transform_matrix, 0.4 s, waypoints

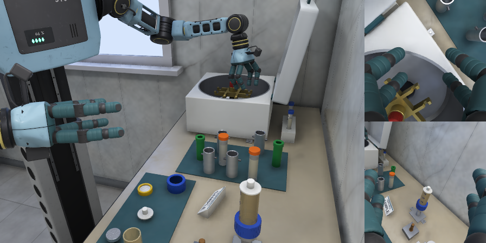R 518 -131 401, 40 91 -10, 89 -36 29, 112, tips 19 -66 131, 19 66 131, -19 66 131, -19 -66 131. L 387 558 223, 25 -6 -97, -26 -97 0, 48, tips 19 32 131, 19 -32 131, -19 -32 131, -19 32 131. Base. Camera 903 -361 602, -61 65 -45, 75 66 -5
right matrix: -0.228 0.885 0.405 0.518 0.210 -0.361 0.908 -0.131 0.951 0.292 -0.104 0.401; gripper: 0.112; thumb: 0.019 -0.066 0.131; index: 0.019 0.066 0.131; middle: -0.019 0.066 0.131; ring: -0.019 -0.066 0.131
left matrix: 0.933 -0.256 0.252 0.387 -0.248 -0.967 -0.063 0.558 0.259 -0.003 -0.966 0.223; gripper: 0.048; thumb: 0.019 0.032 0.131; index: 0.019 -0.032 0.131; middle: -0.019 -0.032 0.131; ring: -0.019 0.032 0.131
base: 0.000 0.000 0.000

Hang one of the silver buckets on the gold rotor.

right matrix: -0.226 0.886 0.404 0.518 0.209 -0.361 0.909 -0.131 0.951 0.290 -0.104 0.401
left matrix: 0.905 0.049 0.422 0.451 0.044 -0.999 0.021 0.500 0.422 0.000 -0.906 0.212
